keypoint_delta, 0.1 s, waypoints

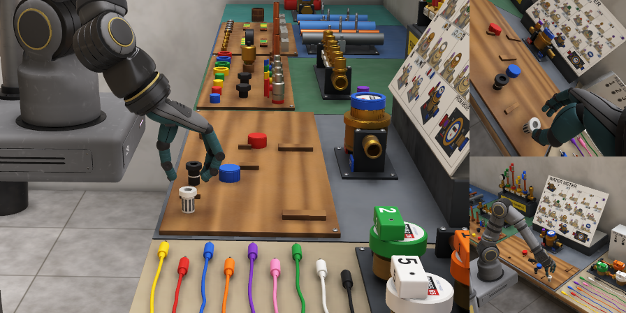R -64 376 1026, 0 100 0, 99 0 13, 33, tips 13 17 104, 20 62 105, 5 62 105. Base. Camera 1264, 0 32 95, 100 0 0

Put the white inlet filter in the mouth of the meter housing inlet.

R500517500494500500503501501t500500500i500500500m500500500 B500500500
